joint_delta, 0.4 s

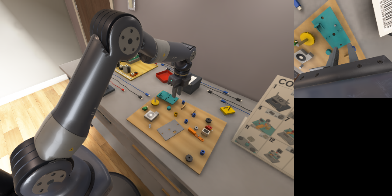R joints 11 51 56 1 73 -81, 625 -109 67, -1 1 -100, 94 -34 -1, 27. Torso joints 438. Base. Camera 99 -297 522, 60 44 -67, 59 -81 0

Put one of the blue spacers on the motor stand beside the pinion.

R534543437497516467500 B500500500
